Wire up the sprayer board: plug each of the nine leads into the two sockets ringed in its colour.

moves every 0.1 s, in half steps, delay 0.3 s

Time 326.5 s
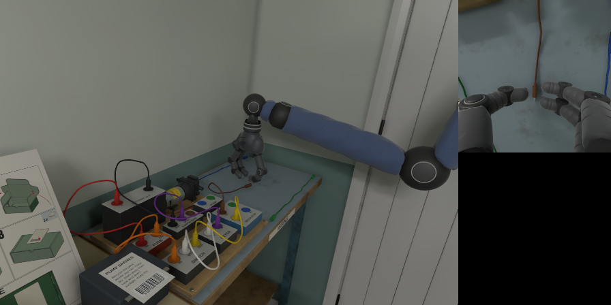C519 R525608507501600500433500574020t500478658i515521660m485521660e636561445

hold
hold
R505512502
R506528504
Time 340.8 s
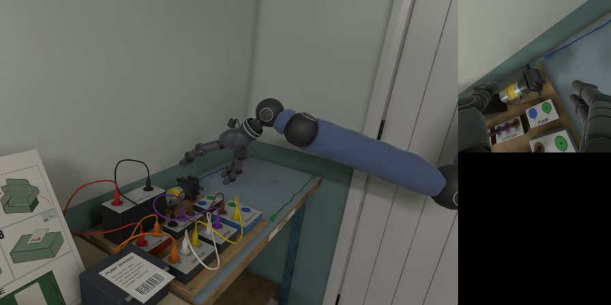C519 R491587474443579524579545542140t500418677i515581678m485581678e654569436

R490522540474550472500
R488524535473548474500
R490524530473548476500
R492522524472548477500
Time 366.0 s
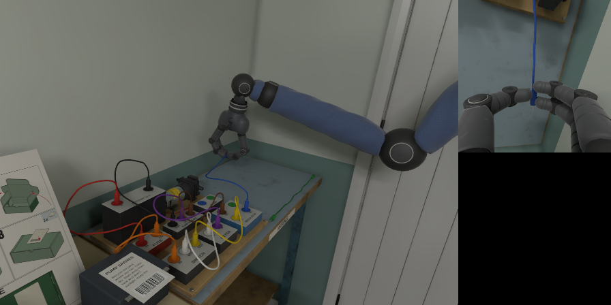C519 R505591516487598511412483543002t500484658i515507660m485512659e625552455

R508408443504524520500
R505410440502522521500
R503418437499518520500
R497422432497516520500
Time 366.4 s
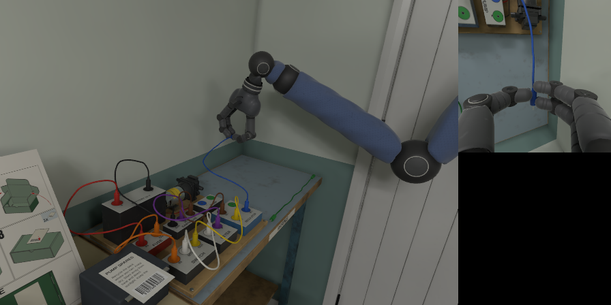C519 R509567506473594523429465561002t500484658i515507660m485512659e632558448

R491426426495514521500e493500477
R488432425493512520500
R481438419490510519500
R474448416488510518500
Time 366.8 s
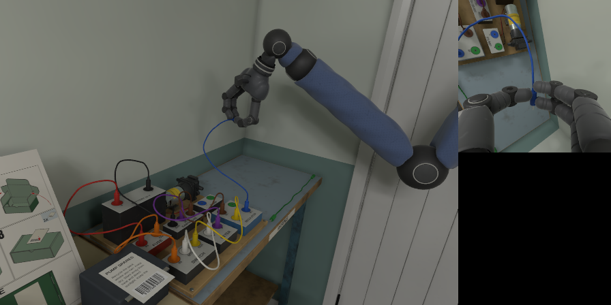C519 R508549492462589526445455570002t500484658i515507660m485512659e635560444

R463462416486510518500
R454476415484510519500
R447500420484510519500
R440526429482510520500
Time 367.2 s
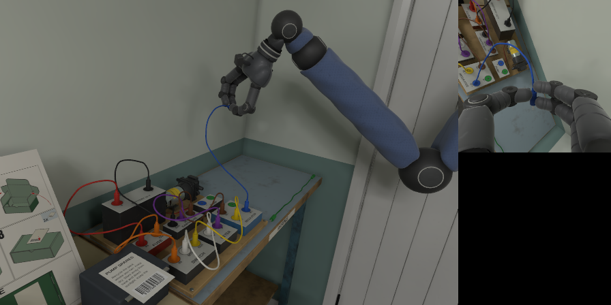C519 R502537474452584523458455578002t500484658i515507660m485512659e633560438

R440554446482510520500
R445574464480510521500
R457590484481512522500
R471600498481514522500e560520543
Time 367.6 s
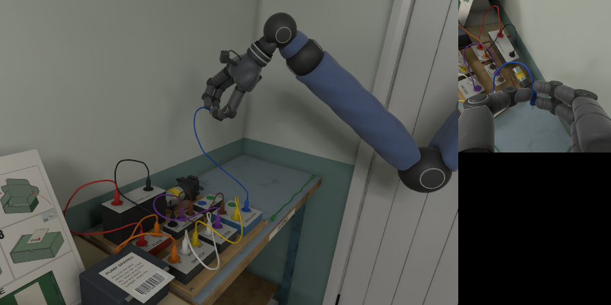C519 R489540458442580517471460587002t500484658i515507660m485512659e632560439

R487602510481516522500e567520538
R498604516481518522500e571524522
R508602520482520524500
R518598519483522524500
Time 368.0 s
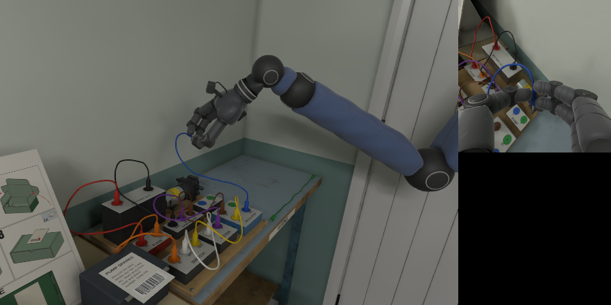C519 R480560455432572513486470594002t500484658i515507660m485512659e642563447

R523584515483524524500
R524574508483526524500e558520477
R522560500485528523500
R517548493486526520500
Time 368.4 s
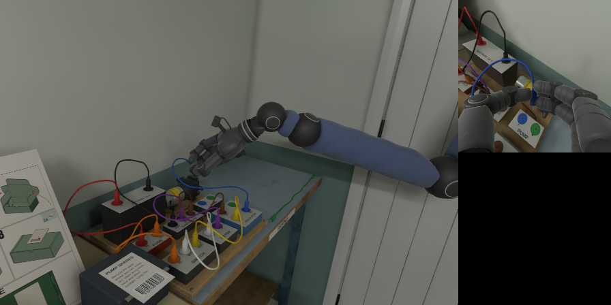C519 R482581459424563515506483598002t500484658i515507660m485512659e657568449

R511534489491520516500
R505520492495514510500
R502508495
hold
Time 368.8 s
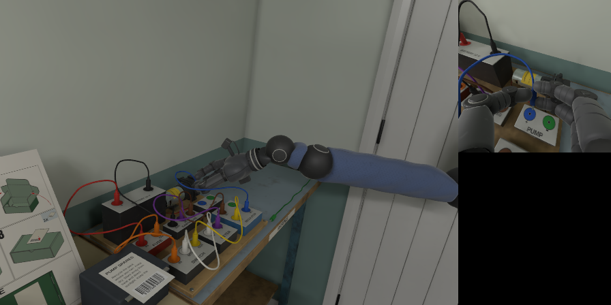C519 R485593459418553523526498597002t500484658i515507660m485512659e667572442

hold
hold
hold
R503510497
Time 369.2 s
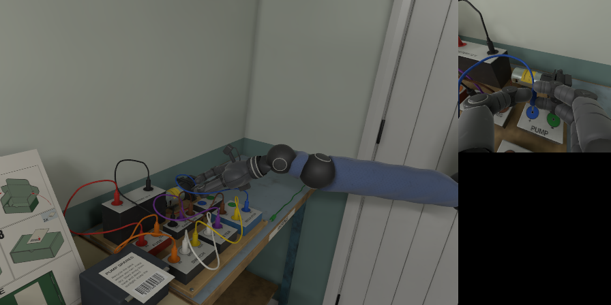C519 R485595458418550526530500595002t500484658i515507660m485512659e668573438

R503520497t500506497i500494497m500495498
R501518497m500496498
R499508498t500506498
R499504498
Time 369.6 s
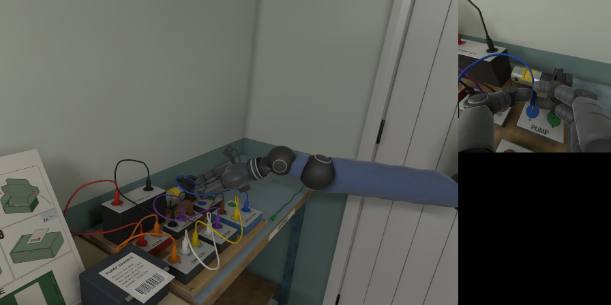C519 R485597458418550526530500595002t500484658i515507660m485512659e668573438

R501504497m500496499
R506500498i500495497e502500506
R511498496e507500506
R515500494i500494497e510502503
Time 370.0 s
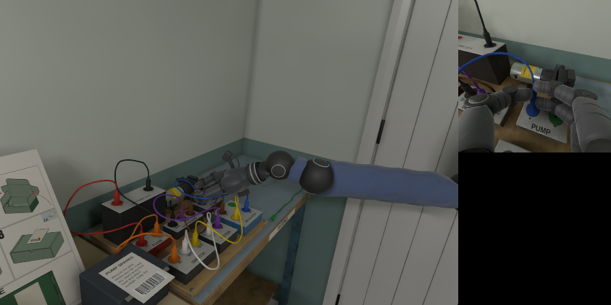C519 R485600458418550526530500595002t500485658i515507661m485512659e668573437

R515500494e511502500
R515502494e509502501
R513502495e509502501
R514506497e511502500
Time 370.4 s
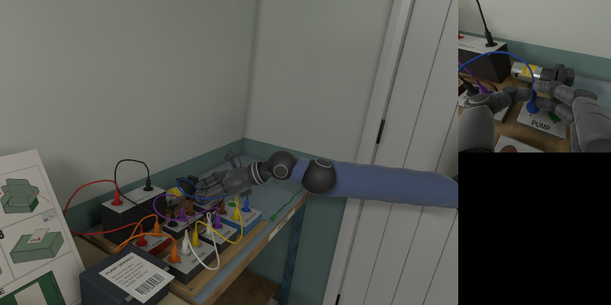C519 R487599457418550526530500595003t500484659i515507660m485512661e669573438

R514508497e511502502
R514508497e511502502
R514508497499500498500e507502502
R510504498497500486500e490498502
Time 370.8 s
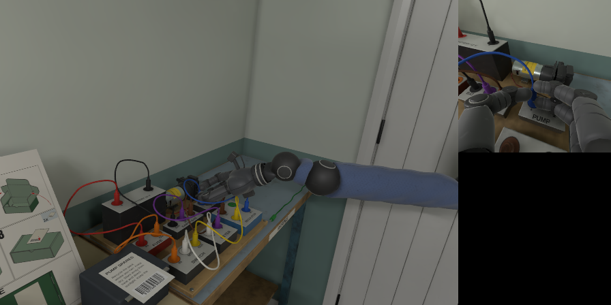C519 R489600457418550526530500595002t500484659i515507661m485511659e671574437

R504500500492500475500e468494502
R503500501490500469500
R502498499491500467500
R502498499491500465500
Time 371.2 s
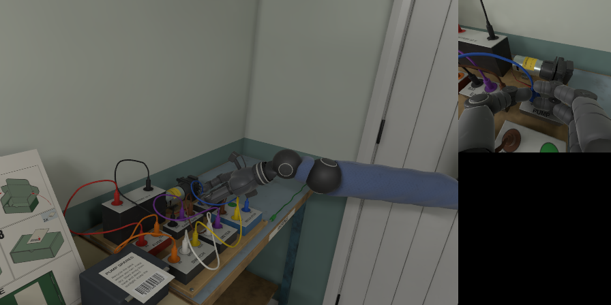C519 R490601456421557525530500595001t500484660i515507660m485508659e672574437

R503498501489500466500
R503498501489500466500
R502500499491500467500
R502508499494500479500
